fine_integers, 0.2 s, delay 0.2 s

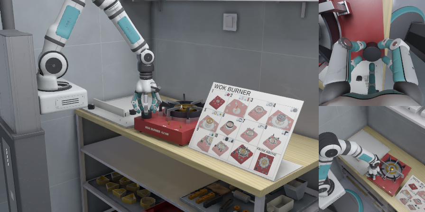R 456 -99 110, 0 0 -100, -62 78 0, 57, tips 0 -37 146, 35 -11 147, 22 30 147, -21 30 146, -35 -11 146. Base. Camera -443 -1584 626, 53 80 -28, 84 -55 -1
45581,-9934,11006,10388,-29632,37,5748,0,-3676,14621,3510,-1135,14680,2153,2969,14678,-2134,2996,14637,-3497,-1126,14647,0,0,0

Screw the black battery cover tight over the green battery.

45643,-9979,9881,14389,-27886,34,5757,0,-3652,14620,3442,-1145,14674,2156,2989,14686,-2158,3012,14646,-3505,-1138,14641,-11,-3,0
